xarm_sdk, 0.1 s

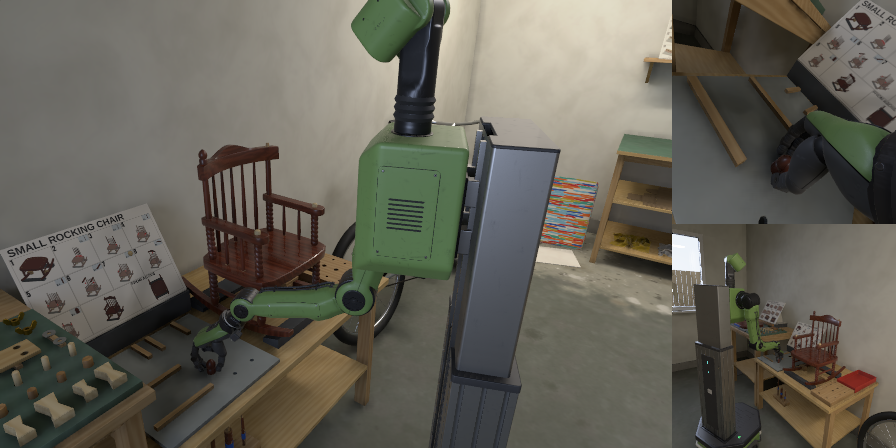R 526 -121 3, 0 0 -100, 100 8 0, 27, tips 15 26 125, 24 69 125, 6 67 126, -10 40 66. Base. Camera 17 767 838, 18 -90 -39, -98 -21 3
arm.set_servo_cartesian([526.4, -120.6, 2.8, -179.8, -0.1, 94.7])
arm.set_gripper_position(237)
arm.move_thumb(15.4, 26.0, 124.5)
arm.move_index(24.1, 68.8, 125.1)
arm.move_middle(6.3, 66.8, 125.5)
arm.move_ring(-9.9, 39.9, 65.8)
base.move(0.0, 0.0, 0.0)

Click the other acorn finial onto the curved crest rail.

arm.set_servo_cartesian([526.5, -120.5, 2.9, -179.8, 0.0, 94.6])
arm.set_gripper_position(166)
arm.move_thumb(15.4, 30.1, 124.5)
arm.move_index(24.1, 64.9, 125.1)
arm.move_middle(6.3, 60.8, 125.5)
arm.move_ring(-9.9, 39.9, 65.9)
base.move(0.1, 0.0, 0.0)
